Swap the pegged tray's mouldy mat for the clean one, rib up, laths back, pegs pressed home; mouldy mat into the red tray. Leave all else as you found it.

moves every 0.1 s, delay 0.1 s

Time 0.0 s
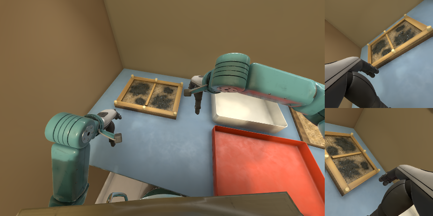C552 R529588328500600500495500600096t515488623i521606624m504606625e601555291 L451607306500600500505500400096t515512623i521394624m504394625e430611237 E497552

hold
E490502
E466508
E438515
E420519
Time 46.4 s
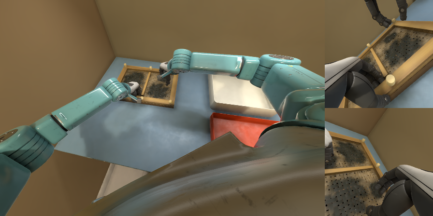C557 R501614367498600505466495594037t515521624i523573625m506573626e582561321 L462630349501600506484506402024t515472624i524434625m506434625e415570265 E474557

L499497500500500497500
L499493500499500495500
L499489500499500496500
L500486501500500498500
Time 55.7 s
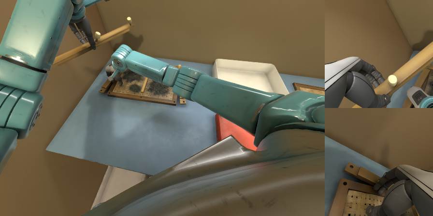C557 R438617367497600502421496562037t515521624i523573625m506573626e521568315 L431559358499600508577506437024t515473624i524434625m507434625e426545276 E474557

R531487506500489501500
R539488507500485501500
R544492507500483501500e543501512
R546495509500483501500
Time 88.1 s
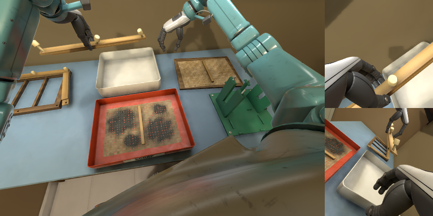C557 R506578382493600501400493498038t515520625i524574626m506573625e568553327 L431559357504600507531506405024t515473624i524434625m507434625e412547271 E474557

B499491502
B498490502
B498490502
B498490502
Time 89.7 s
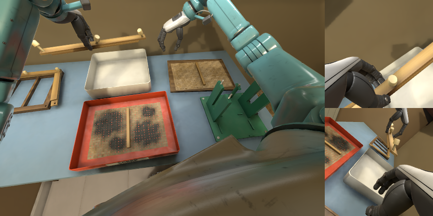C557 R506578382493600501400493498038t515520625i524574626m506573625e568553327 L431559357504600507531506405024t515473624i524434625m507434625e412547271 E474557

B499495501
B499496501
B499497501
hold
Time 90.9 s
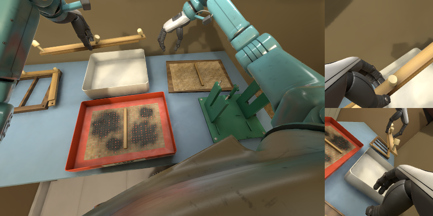C557 R506578382493600501400493498038t515520625i524574626m506573625e568553327 L431559357504600507531506405024t515473624i524434625m507434625e412547271 E474557

B499497500
B499497500
B500497501
B500497501
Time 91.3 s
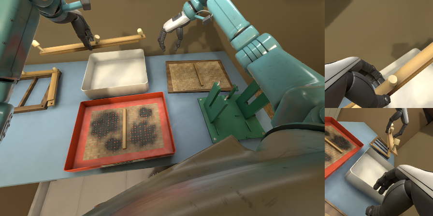C557 R506578382493600501400493498038t515520625i524574626m506573625e568553327 L431559357504600507531506405024t515473624i524434625m507434625e412547271 E474557

B499496501
B499496501
B499496501
B499496501
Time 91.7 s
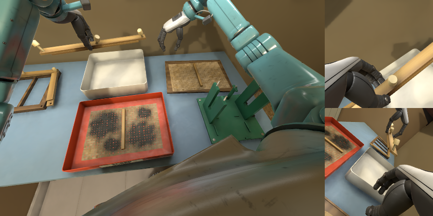C557 R506578382493600501400493498038t515520625i524574626m506573625e568553327 L431559357504600507531506405024t515473624i524434625m507434625e412547271 E474557

B499496501
Lt500482495 B499495501
B499495501
B500495501
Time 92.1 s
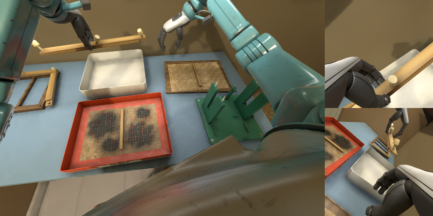C557 R506578382493600501400493498038t515520625i524574626m506573625e568553327 L431559357504600507531506405024t515473624i524435625m507434625e412547271 E474557

B500495501
B499495501
B499495501
B499495501
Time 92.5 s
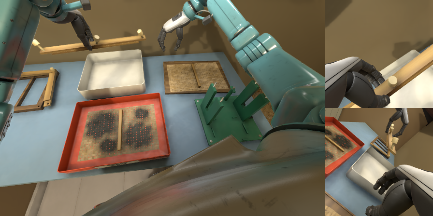C557 R506578382493600501400493498038t515520625i524574626m506573625e568553327 L431559357504600507531506405024t514473624i524435625m507434625e412547271 E474557

B499495501
B499495501
B499495501
B499494501
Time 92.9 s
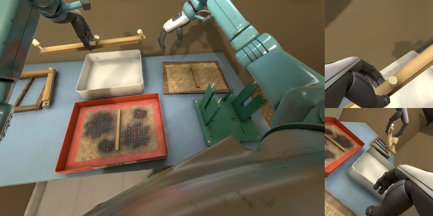C557 R506578382493600501400493498038t515520625i524574626m506573625e568553327 L431559357504600507531506405024t514473624i524435625m507434625e412547271 E474557

Lt503482495 B499494501
B499495501
B499496501
B499496501
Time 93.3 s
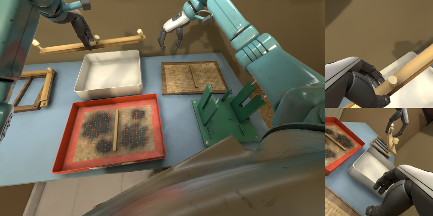C557 R506578382493600501400493498038t515520625i524574626m506573625e568553327 L431559357504600507531506405024t515473624i524435625m507434625e412547271 E474557

B499495501
B499495501
B499496501
B500497501
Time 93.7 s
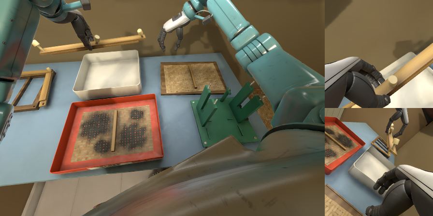C557 R506578382493600501400493498038t515520625i524574626m506573625e568553327 L431559357504600507531506405024t515473624i524435625m507434625e412547271 E474557

B500497501
B499496500
B499496500
B499497501
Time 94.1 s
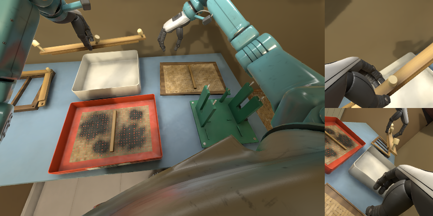C557 R506578382493600501400493498038t515520625i524574626m506573625e568553327 L431559357504600507531506405024t515473624i524435625m507434625e412547271 E474557

hold
B500498500
hold
B500498500
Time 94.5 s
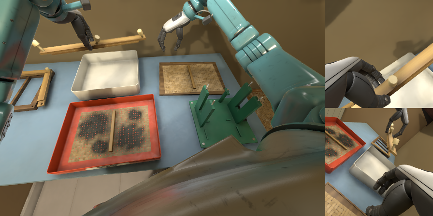C557 R506578382493600501400493498038t515520625i524574626m506573625e568553327 L431559357504600507531506405024t515473624i524435625m507434625e412547271 E474557

hold
hold
hold
B499496501
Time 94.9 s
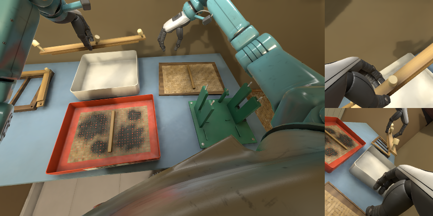C557 R506578382493600501400493498038t515520625i524574626m506573625e568553327 L431559357504600507531506405024t515473624i524435625m507434625e412547271 E474557

B497486504
B495471506
B493458508
B491449510
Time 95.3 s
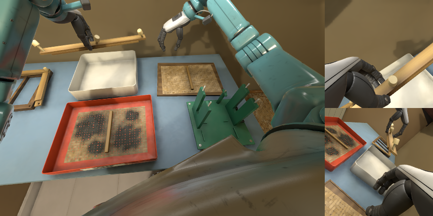C557 R506578382493600501400493498038t515520625i524574626m506573625e571553328 L431559358504600507531506405024t515473624i524435625m507434625e415547272 E474557

B490445512
B491445512
B492450511
B493460508
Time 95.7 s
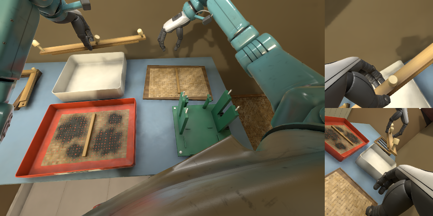C557 R506578382493600501400493498038t515520625i524574626m506573625e567553327 L431559357504600507531506405024t515473624i524435625m507434625e412547271 E474557

B495472506
B498487503
hold
hold
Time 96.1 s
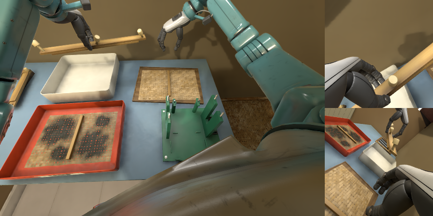C557 R506578382493600501400493498038t515520625i524574626m506573625e567553327 L431559357503600507531506405024t515473624i524435625m507434625e412547271 E474557

hold
hold
hold
L500500500
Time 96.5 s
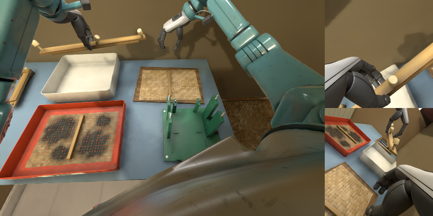C557 R506578382493600501400493498038t515520625i524574626m506573625e568553327 L431559357504600507531506405024t515473624i524435625m507434625e412547271 E474557

hold
hold
hold
hold
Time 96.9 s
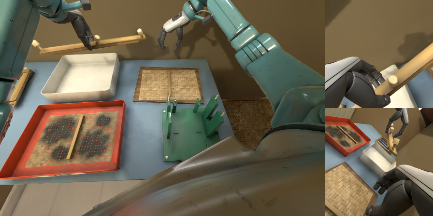C557 R506578382493600501400493498038t515520625i524574626m506573625e568553327 L431559357504600507531506405024t515473624i524435625m507434625e412547271 E474557

hold
hold
R500506498
R501514495
R501526491
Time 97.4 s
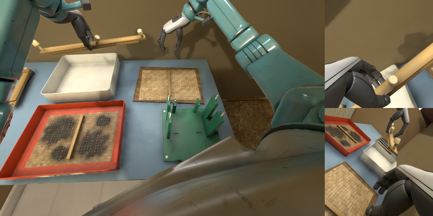C557 R507582380493600501400493498038t515520625i524574626m506573625e569555326 L431559357504600507531506405024t515473624i524435625m507434625e412547271 E474557

R502536487500501500500
R502545484
R502548483
R502547483499501500500
